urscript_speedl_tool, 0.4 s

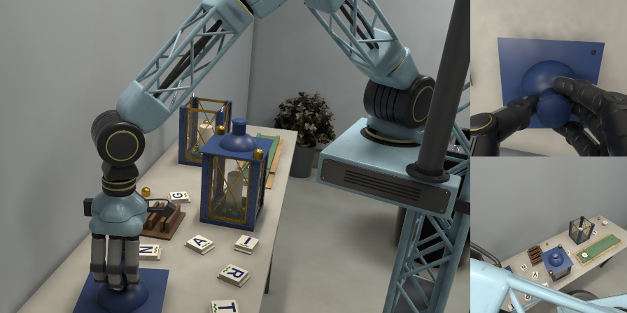R -184 567 757, 0 100 0, 0 0 -100, 30, tips 0 -23 175, 30 14 176, 0 31 179, -30 15 176. Camera 651, 3 38 92, 100 -7 0

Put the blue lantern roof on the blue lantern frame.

speedl(in_tool([-0.001, 0.001, -0.027, 0.00, 0.00, 0.00]), a=5)
rq_move(228)
set_thumb([0.000, -0.011, 0.005])
set_index([0.000, 0.007, 0.002])
set_middle([0.000, 0.006, 0.003])
set_ring([0.000, 0.007, 0.002])
